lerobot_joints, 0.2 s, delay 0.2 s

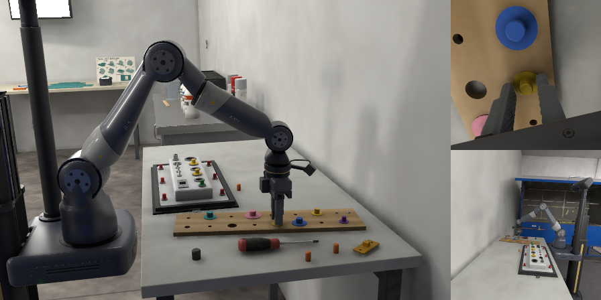R joints 10 43 77 0 60 -9, 554 -85 31, -1 0 -100, -1 -100 0, 26. Torso joints 461. Base. Camera 237 -1196 531, 16 95 -26, 99 -17 -3
{"j1.pos": 9.9, "j2.pos": 43.4, "j3.pos": 77.0, "j4.pos": 0.2, "j5.pos": 60.1, "j6.pos": -9.2, "grip.pos": 24, "t1.pos": 460.5, "forward.pos": 0.0, "left.pos": 0.0, "turn_left.pos": 0.0}

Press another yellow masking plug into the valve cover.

{"j1.pos": 9.9, "j2.pos": 43.8, "j3.pos": 77.2, "j4.pos": 0.2, "j5.pos": 59.4, "j6.pos": -9.2, "grip.pos": 24, "t1.pos": 460.6, "forward.pos": 0.1, "left.pos": 0.2, "turn_left.pos": 0.0}
